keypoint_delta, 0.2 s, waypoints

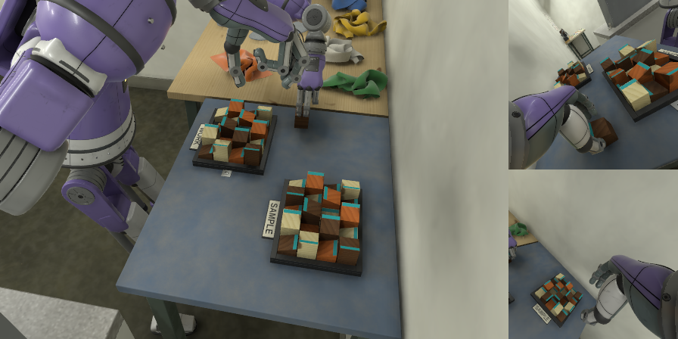R 11 320 505, 1 100 0, 100 -1 5, 51, tips 15 14 124, 24 80 126, 6 80 125, -10 40 66. L 129 664 904, -1 100 0, 13 0 99, 47, tips 15 -16 125, 23 -78 125, 6 -78 125, -10 -40 66. Base. Camera 730, -1 71 70, 100 1 0

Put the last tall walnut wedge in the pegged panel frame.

R500500500504500501495500500i500500500r500500499 L500515500499500492501500508t500494500i500506500m500505500r500499499 B500500500
